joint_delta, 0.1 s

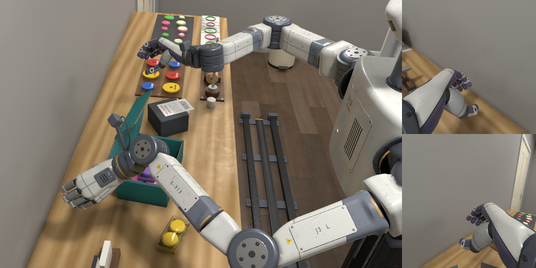R joints 79 62 -80 113 9 -79 125, 666 -345 289, 77 4 -63, 42 -79 46, 48, tips 15 15 124, 21 79 125, 4 79 125, -12 78 121, -27 81 110. L joints 63 15 -58 73 10 -71 118, 781 70 169, 56 -43 -70, -60 -80 1, 48, tips 15 -15 124, 21 -78 125, 4 -79 125, -12 -79 121, -28 -81 109. Torso joints 778. Camera 510 754 893, -3 -78 -62, -100 -2 7

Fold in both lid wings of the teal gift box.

R478492503438554545552500t500500500i500500500r500500500l500500500 L502499500499501499499501t500500500i500499500m500500499r500499500l500501499 T498
